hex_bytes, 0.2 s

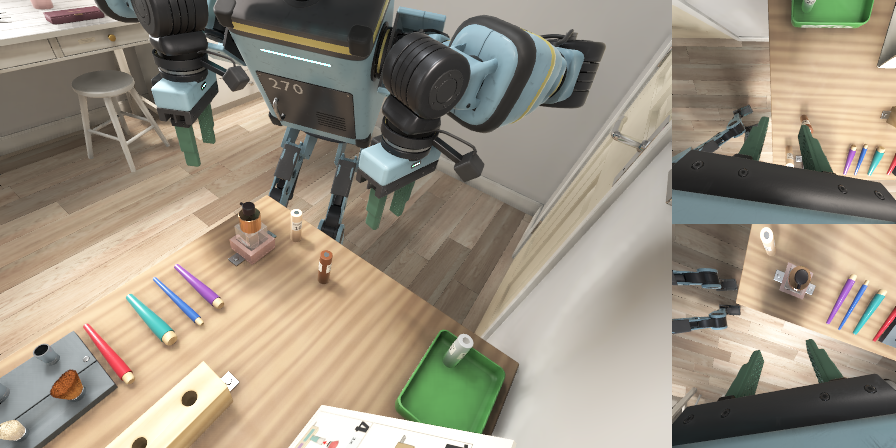R -195 332 487, 0 100 0, -9 0 -100, 60. L 110 346 371, 0 100 1, -78 1 -63, 42. Base. Camera 520, 7 71 70, 100 -10 0

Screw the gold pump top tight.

7847C27DA8008008007508008008008008008009E9800800800
